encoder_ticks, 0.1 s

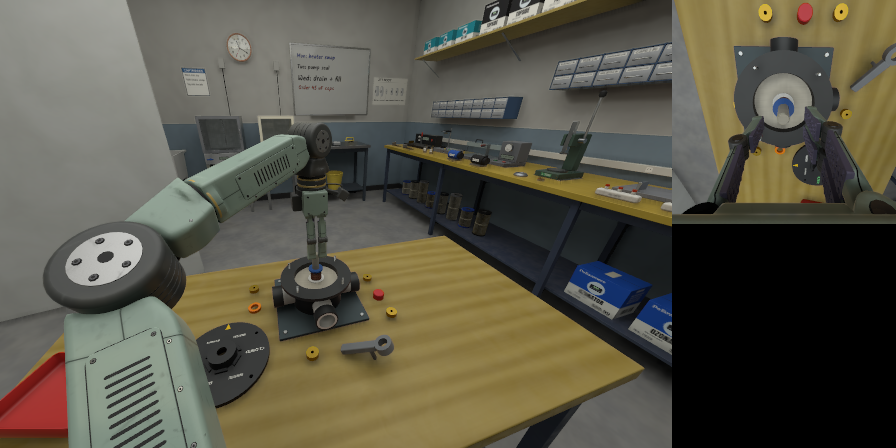R joints -18 119 79 76 63 106 37, 709 -227 174, -1 0 -100, -98 19 1, 50. Torso joints 566. Base. Camera 238 -43 468, 80 -42 -43, -46 -89 0
1840,3403,2951,2910,2766,3258,2466,50,566,0,0,2048

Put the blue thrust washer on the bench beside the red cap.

1838,3401,2951,2916,2769,3252,2464,50,566,0,0,2048
